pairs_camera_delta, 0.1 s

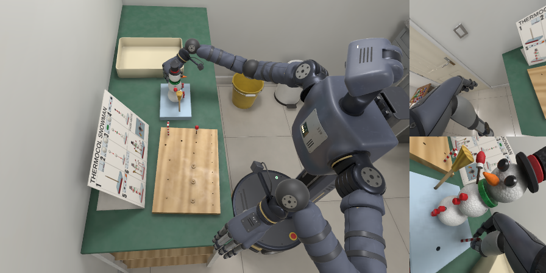R -186 -300 1373, -31 34 89, -73 52 -45, 0, tips 17 37 125, 17 56 126, 6 45 62, -10 43 56, -22 42 51. L 83 263 721, -7 54 84, 87 -37 31, 96, tips 15 12 123, 21 -106 124, 4 -106 125, -13 -107 122, -28 -104 102. Base. Camera 1090, 7 -54 -84

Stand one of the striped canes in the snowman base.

R: position x=+0 y=+0 z=+0 grip=+3 thumb thumb_x=+1 thumb_y=-3 thumb_z=-1 index index_x=+0 index_y=+2 index_z=-1 middle middle_x=+0 middle_y=+0 middle_z=+0 ring ring_x=+0 ring_y=+0 ring_z=+0 little little_x=+0 little_y=+0 little_z=+0 | L: position x=+0 y=+0 z=+0 | base forward=+0 left=+0 turn_left=+0.0
